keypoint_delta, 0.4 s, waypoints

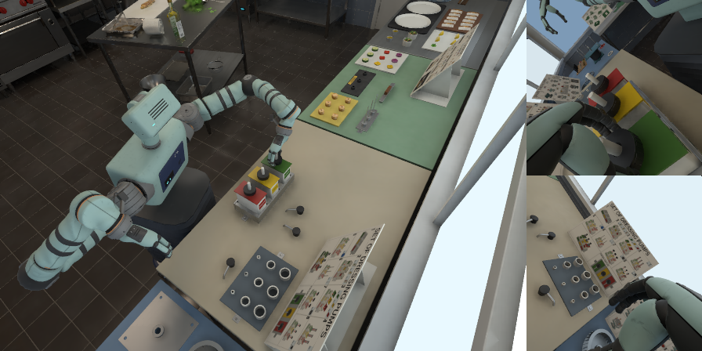R -339 719 350, 0 100 0, 95 0 -32, 57, tips 12 5 104, 20 74 105, 5 74 105. L -7 878 814, 0 100 0, 48 0 87, 44, tips 12 -10 105, 20 -66 105, 5 -67 106. Base. Camera 1019, -5 77 64, 100 7 0

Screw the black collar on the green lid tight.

R500500500496500502504500499t499500501m500500500 L501501500472500519527500483t500506500i499493500m500494500 B500500500
